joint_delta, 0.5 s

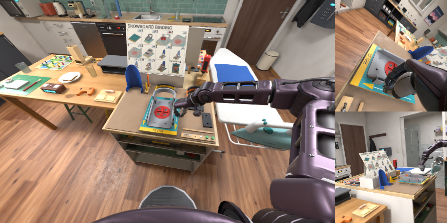R joints 99 43 -116 107 90 -33 0, 482 -61 117, -1 -2 -100, 45 89 -2, 4, tips 13 29 105, 20 46 105, 6 45 106, -8 34 52, -18 34 47. Torso joints 715. Base. Head 0 50. Camera 128 -2 571, 64 0 -77, 0 -100 0

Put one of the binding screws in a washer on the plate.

R475365541342545480504497t501505498i499498500m499497498r500500500l500500500 B500500500
